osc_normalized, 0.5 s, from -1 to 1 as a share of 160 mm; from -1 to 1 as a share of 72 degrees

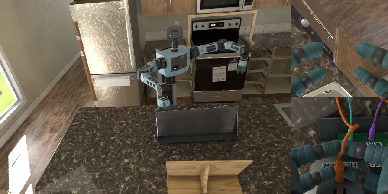R 535 -476 168, 5 -4 -100, 53 85 0, 0, tips 19 -3 107, 19 6 109, -19 10 108, -19 -11 108. L 520 398 220, 0 -1 -100, -34 94 -1, 35, tips 19 26 110, 19 -26 110, -19 -25 110, -19 26 111. Base. Camera 1584 -1184 1146, -74 40 -54, 52 85 -8

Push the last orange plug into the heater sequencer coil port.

[-0.033, 0.027, -0.006, 0.000, 0.000, 0.000, 0.99, 0.000, 0.000, 0.000, 0.000, 0.000, 0.000, 0.000, 0.000, 0.000, 0.000, 0.000, 0.000, 0.006, -0.003, -0.002, 0.000, 0.000, 0.000, 0.37, 0.000, 0.000, 0.000, 0.000, 0.000, 0.000, 0.000, 0.000, 0.000, 0.000, 0.000, 0.000, 0.000, 0.000, 0.000]
